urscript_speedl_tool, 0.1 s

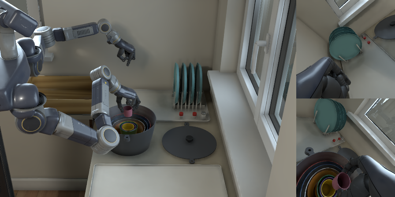R -84 1011 1598, 4 100 2, 94 -4 34, 36, tips 15 20 124, 24 72 125, 6 71 125, -10 43 56, -22 42 51. L -100 964 1965, 0 100 0, -100 0 -8, 0, tips 21 -44 80, 17 -47 124, 6 -44 75, -10 -40 66, -22 -39 60. Base. Camera 1206, 0 51 86, 100 -1 0

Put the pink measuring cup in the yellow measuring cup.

speedl(in_tool([-0.002, -0.003, 0.000, 0.00, 0.00, 0.00]), a=5) # right
rq_move(198) # right
set_thumb([0.000, 0.000, 0.000]) # right
set_index([0.000, 0.000, 0.000]) # right
set_middle([0.000, 0.000, 0.000]) # right
set_ring([0.000, 0.000, 0.000]) # right
set_little([0.000, 0.000, 0.000]) # right
speedl(in_tool([0.000, 0.000, 0.000, 0.00, 0.00, 0.00]), a=5) # left
rq_move(255) # left
set_thumb([0.000, 0.000, 0.000]) # left
set_index([0.000, 0.000, 0.000]) # left
set_middle([0.000, 0.000, 0.000]) # left
set_ring([0.000, 0.000, 0.000]) # left
set_little([0.000, 0.000, 0.000]) # left
set_base([0.000, 0.000, 0.00])
